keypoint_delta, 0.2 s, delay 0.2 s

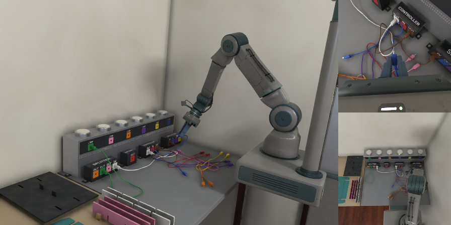R 99 438 1443, -49 86 -14, -27 0 96, 12. Camera 573, 2 22 98, 100 -8 0

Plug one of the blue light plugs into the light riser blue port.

R529502562485500570511500548
